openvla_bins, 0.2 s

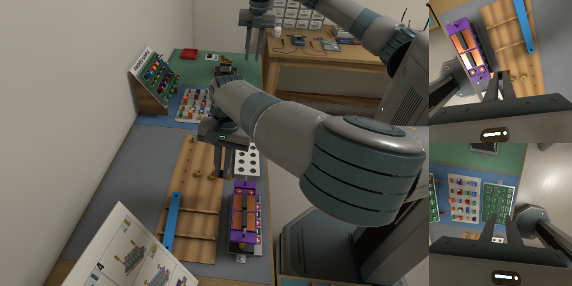R 147 -339 1038, -3 75 66, 99 10 -6, 28. L 21 82 745, -4 74 67, -96 -22 18, 12. Base. Camera 669, 3 -75 -67

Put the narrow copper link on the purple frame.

128 128 128 128 128 128 55 154 131 112 128 115 116 0 128 128 128
